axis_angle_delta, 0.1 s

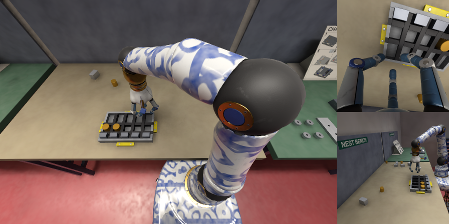R 346 257 953, 0 -1 -100, 29 96 -1, 42, tips 0 -29 147, 25 14 147, -25 15 147. Base. Head 0 55. Camera 12 151 1416, 57 0 -82, 0 -100 0

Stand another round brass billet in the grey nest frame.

position: 2.5 -5.6 0.3; rotation: -0.45 0.00 -0.89 1.1; gripper: 4.2; index: 0.1 0.0 0.0; middle: 0.0 0.0 0.0
base: 0.0 0.0 0.0
head: -0.1 -0.1
